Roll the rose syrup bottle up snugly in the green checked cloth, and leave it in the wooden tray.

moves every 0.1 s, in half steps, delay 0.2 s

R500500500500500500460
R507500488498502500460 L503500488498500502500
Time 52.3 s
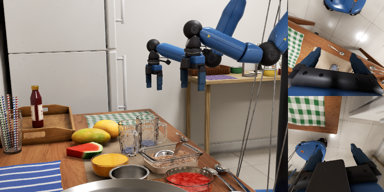C511 R511574707500600500447500585094e587532689 L547555583500600500553500415094e623521587

R518498469498504502460 L508498468496498506500
R531500446496508502500 L515500445491496512500
R540500424494512502460 L520500425487496515500
R547498413492512504460 L523500411487496517500
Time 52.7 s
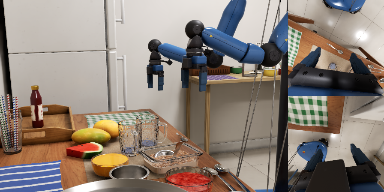C511 R513574702499600499449501586085e589533687 L548554578497600498554500416094e624522586

R549496407492514504468 L524500403485496519500
R549494407492514504500 L524500403485496519500
R549490407490514503500 L524498403485496519500
R549488409490514501500 L524498403483496519500
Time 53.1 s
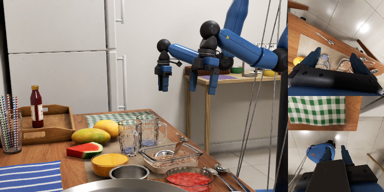C511 R524574683496600494458504591031e601536682 L553555558483598487557499418094e633527582

R549484409492514502500 L524498403483494517500
R549480409492514504500 L523498407485494517500
R549476409490514503500 L521498411485496517500
R547474409490512501500 L518498427487496515500
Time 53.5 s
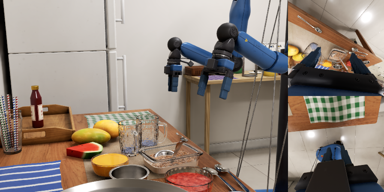C511 R535571662493599489468509594031e612538680 L558554536471592475560497420094e643531578

R547470409490512501500 L515498447491496512500
R547470409492514504500 L508498468494498508500
R545470408492514504500
R545470410490514501500 L500500498
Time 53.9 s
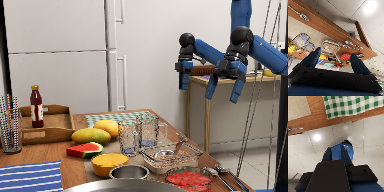C511 R545565642489598483477514596031e619538681 L562554522462587467562497422094e649533576

R547470411490514501500
R545472410492512504500
R543472412492512504500
R536474426492510502500
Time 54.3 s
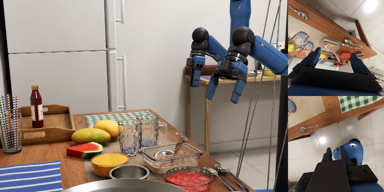C511 R556558623485597479487519597031e619538682 L561554521462586466563497422094e649533576

R527480445494508502500
R516488469
R507496488
R500500498498500500500
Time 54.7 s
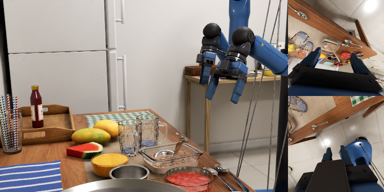C511 R563554608481595476494523597031e616538678 L561554521462586466563497422094e649533576

hold
hold
B501500498
B504500494
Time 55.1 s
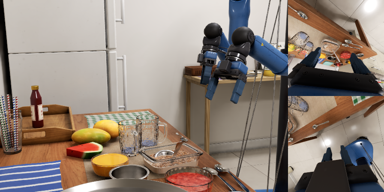C511 R563553608481595475494524597031e615538678 L561554521462586466563497422094e649533576

B508501488
B512501482
B516501476
B519501471
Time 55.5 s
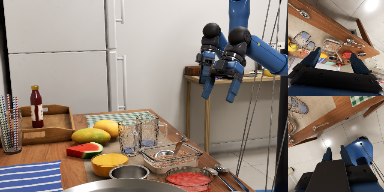C511 R561553609480595476496524597031e615538678 L557554522461586467560497420094e647533575

R498500500 B522501466
B525501461
B528501457
B531501453
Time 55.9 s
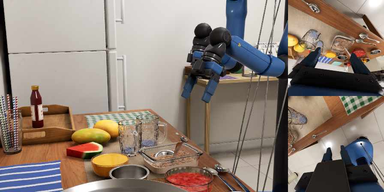C511 R550553614478595478506524597031e611538677 L538554528458586471553497415094e634533572

B533501449
B535501446
B537501444
B538501442
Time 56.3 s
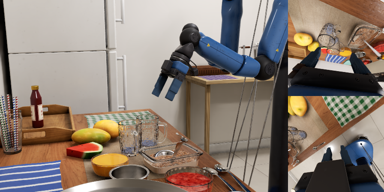C511 R537553622475595481518524595031e604538677 L513554539454586477541497409094e612533570

B538501441
B538501441
B538501441
B538501441
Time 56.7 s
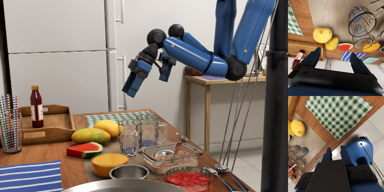C511 R518553638472595486537524590031e597538678 L479554561451586486522497403094e585533572

B538501442
B537501444
B535501447
B533501450
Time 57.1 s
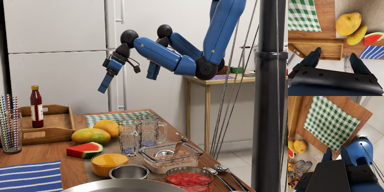C511 R505553656470595491553524582031e589538681 L452554587449586495504497400094e558533578

B530501453
B528501456
B525501461
B522501466
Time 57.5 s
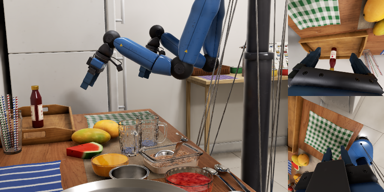C511 R496554673469595496564524573031e583538685 L433554613449586503489497401094e537533588

B518501471
B515501477
B511501483
B508501488
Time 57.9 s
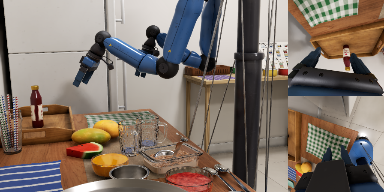C511 R492554683469595499571524566031e579538687 L424554629450586508480497402094e523533596

B504500494
hold
hold
hold
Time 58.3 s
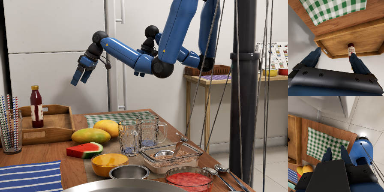C511 R490554688469595500573524564031e578538689 L420554636450586510476497403094e518533600

hold
hold
L496502498
L489508487502498506500
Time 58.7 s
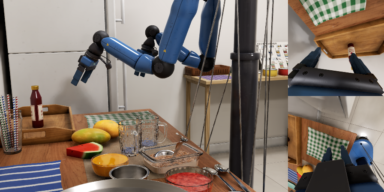C511 R491553688469595500573524564031e578538689 L421554636450586510476497403094e518533600

L477514475503498514500
L462522458507496524500
L449528445508496531500
L445534439508494533500
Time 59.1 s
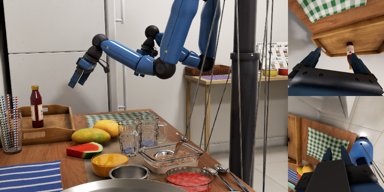C511 R491553688469595500573524564031e578538689 L417556632444582511477497403094e520534598

L443534437508494535500
L443532439508494535500
L449530443508494533500
L461522454505496526500
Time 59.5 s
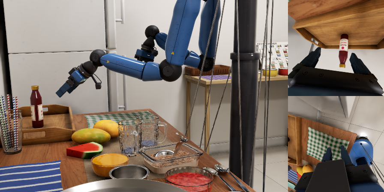C511 R491553688469595500573524564031e578538689 L406563621427567513481499402094e525536593

L474516466503496518500
L485508483503498510500
hold
L500498500
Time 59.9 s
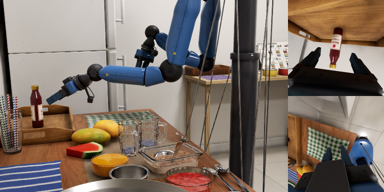C511 R491553688469595500573524564031e578538689 L397569610415551513485500401094e526536591

hold
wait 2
L484510503
L464520506
L441530511
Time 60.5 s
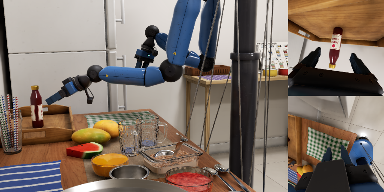C511 R491553688469595500573524564031e578538689 L396569610414550513485500401094e526536590

L429538512
L433536510
L445530509498500500460
L458524506498500500460
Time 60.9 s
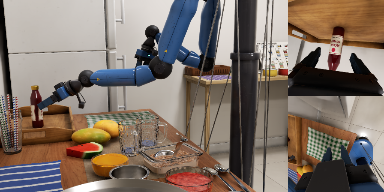C511 R491553688469595500573524564031e578538689 L385575612414550513485500401094e513532592

L470516504500500500460
L484508503
L494504502500500498464
hold
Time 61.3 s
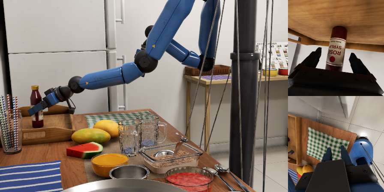C511 R491553688469595500573524564031e578538689 L375580613414550513485499401090e500526595

hold
hold
hold
L502500500500500500493
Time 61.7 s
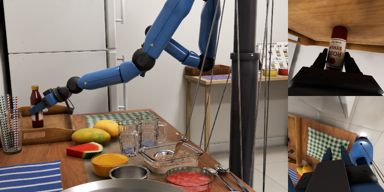C511 R491553688469595500573524564031e578538689 L374581614415550513485500401053e498525595

L502488500502498498500
L504468500506494494500
L510444505515486489500
L526430507521476483500
L545444515525470477500
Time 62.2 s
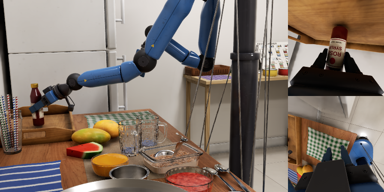C511 R490554688469595500573524564031e578538689 L374577614416553512489504401053e500526595

L563476522530466474500
L573504526530464474500
L577514528530464474500
L579516528532466472500
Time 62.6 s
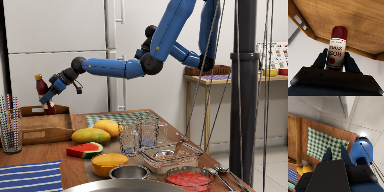C511 R491553688469595500573524564031e578538689 L386569617425566505515524404053e506529596

L580516531532466472500
L580516533532464472500
L580514533532464472500
L580514533532466472500
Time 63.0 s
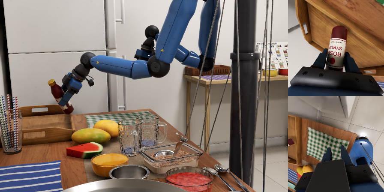C511 R491553688469595500573524564031e578538689 L403573624440580504545538419053e514532597

L580516533532466472500
L580516535532466472500
L580514535530466472500
R504508500500504498500 L580514535530464472500
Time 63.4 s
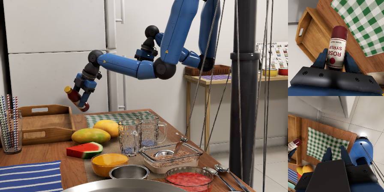C511 R491553688469595500573524564031e578538689 L421577631457589511573542445053e520534597

R506524498498510494500 L580512537532464472500
R510544499497516490500 L580512537532466472500
R516562497497522484500 L580512535532466472500
R518574497497526482500 L580512535532466472500
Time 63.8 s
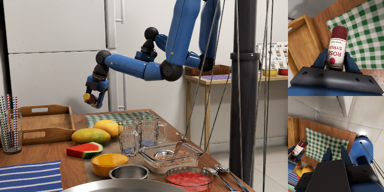C511 R491557687472596501577522560031e578538689 L438580639472593522591533477053e527536595

R518578497495528480500 L578512536532466472500
R518578495495530480500 L576514536532468474500
R518578495495530480500 L574520536527470476500
R516578497495526484500 L566528530519478481500
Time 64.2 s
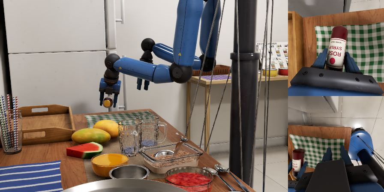C511 R495572687485599502589513545031e580538689 L453583645483592536598517504053e536537591

R514574497497520488500 L557536523513488489500
R510566497498512492500 L543538516506494494500
R504554498498506496500 L533536514
R500534500 L522526507
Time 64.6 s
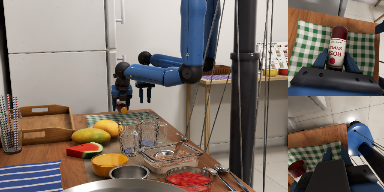C511 R498591686499600500597501525031e579538689 L469591652488587548597500523053e546538587

R500514500 L510510503
hold
hold
hold
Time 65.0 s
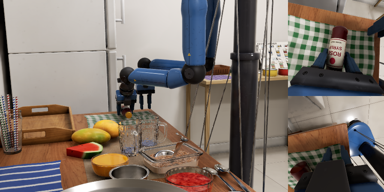C511 R499597686500600500597500523031e578538689 L473595654488587548597500523053e548538585

hold
L500498500
R500500498 L500502498
R498502494 L502506498502500500500
R498502494 L502508496
L502508496
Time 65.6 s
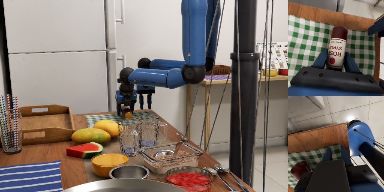C511 R499598685500600500597500523031e579538689 L473596654488587548597500523053e548538585

L502508498
R500500500 L500508500
L500510500
L500510500
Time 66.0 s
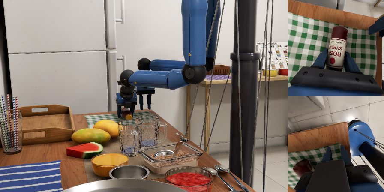C511 R498598685500600500597500523031e578538688 L473599653489586549597500523053e549538585

L502498500
L502498498
hold
hold
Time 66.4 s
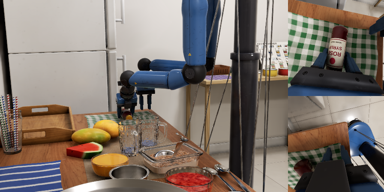C511 R499598685500600500597500523031e578538688 L473599653488586549597500523053e549538585

hold
hold
L500500500500500500524
hold
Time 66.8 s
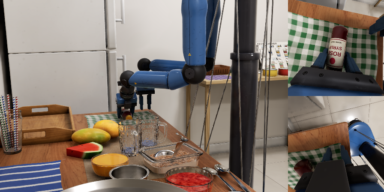C511 R498598685500600500597500523031e578538688 L473599653488586549597500523053e549538585

hold
hold
hold
hold
R500502500 L502494498
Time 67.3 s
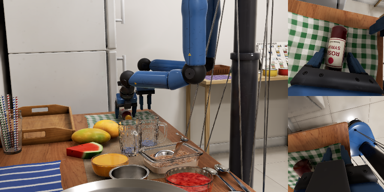C511 R498598685500600500597500523031e578538688 L473599653489586549597500523077e549538585

R500512500 L502478496
R500520500 L502458494
R502518500 L505434490
R500510500 L513424483496500500500
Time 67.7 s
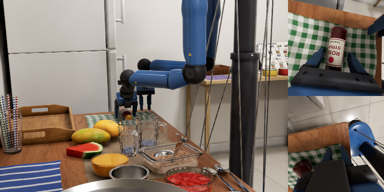C511 R498599685500600500597500523031e578538688 L473598653489586549597500523077e549538585

R500506500 L540450466482500497500
R500506500 L569484454472500492460
R502508500 L579502446468500492460
L581508444466500492460
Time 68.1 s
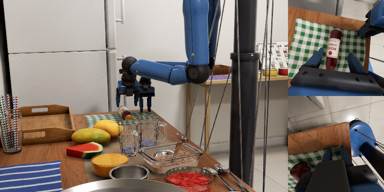C511 R498601685500600500597500523031e578538688 L478584648489589544597500523077e553537583

L581510446467498490462
L579512448467498490500
L575516452468500492500
L566524458472500492500
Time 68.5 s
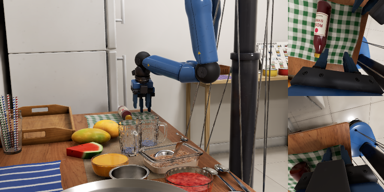C511 R498601685500600500597500523031e578538688 L493584638493597524597501524047e561535575

L550538475482500495500
L533548490492500498500
L520546499
L512538503
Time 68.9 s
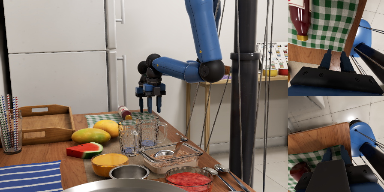C511 R498601685500600500597500523031e578538688 L510590628499600501597501524031e563534567

L506520502
hold
hold
hold
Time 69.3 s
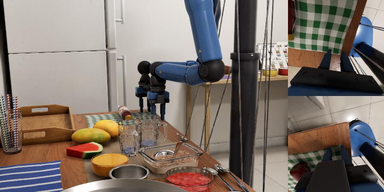C511 R498601685500600500597500523031e578538688 L513598627499600500597501524031e563533565

hold
L498500502
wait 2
L498502502
R500506500 L494510504498502498500
L488518505
L490518503
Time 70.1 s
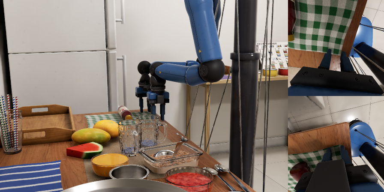C511 R498601685500600500597500523031e578538688 L513598628499600500597501524031e563533565

L498514500
L500508500
R500506500500500500491 L500506500500500500490
R498506500 L496506498500500500490
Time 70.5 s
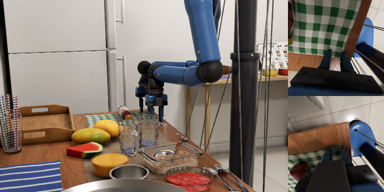C511 R498601685500600500597500523031e578538688 L512601628500600500597500523031e562534567

R494506498500500500490 L494506498500500500490
R492506498500500500490 L492506498500500500493
R492506498500500500490 L490506497498500500490
R490506497500500500491 L490506497498500500490
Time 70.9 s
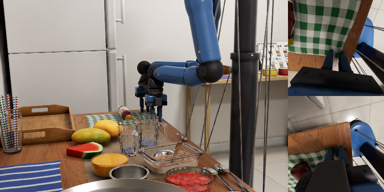C511 R498601685500600500597500523018e577538688 L511601628500600500597500523021e562534567

R490506497500500498494 L490506497500500500494
R492506498 L490506495
R494506500 L492506496
R494506500
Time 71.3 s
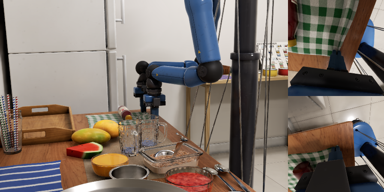C511 R496601684500600500597500523003e575538688 L509601628500600500597500523003e562534569

hold
hold
hold
hold
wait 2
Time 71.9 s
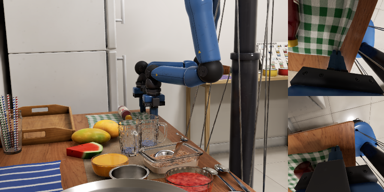C511 R495601684500600500597500523003e574538688 L508601628500600500597500523003e562534569

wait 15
R494486498 L492486498
R486462495 L484464497
R472444492498500502500 L472446494
R465438490 L464438492
R455442489 L455442489
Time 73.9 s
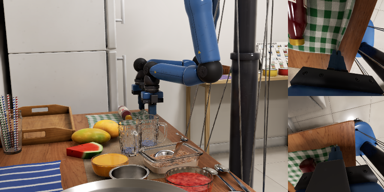C511 R493596683500600500597500523003e573538688 L506596627500600500597500523003e562535570

R445450487 L445452487
R435468484 L435468484
R427484482 L427484484
R425496482 L423498482
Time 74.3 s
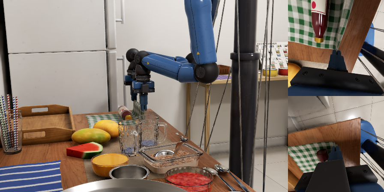C511 R482584681499600499597501523003e563536687 L495584625500600500597500523003e559536576

R427504482 L427506482
R439514485 L439514485
R451520487 L451522487
R466526492 L466526492
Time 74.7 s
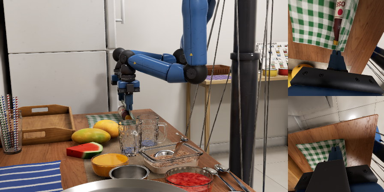C511 R466584677500600499597500523003e547531685 L478584621500600500597500523003e550538585

R480526495500500502513 L480526495500500500513
R492516498 L492516498
hold
hold
